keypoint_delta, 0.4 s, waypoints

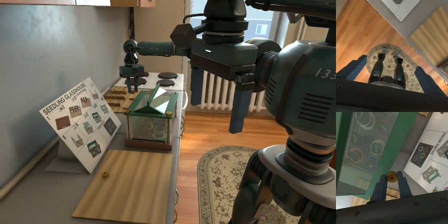R -167 375 1045, 0 100 -1, -86 -1 -50, 24. L 86 166 364, 0 100 0, -42 0 91, 110. Base. Camera 596, 1 42 91, 100 -2 0

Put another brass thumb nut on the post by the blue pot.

R523499601477499496527500508 L500500500 B500500500
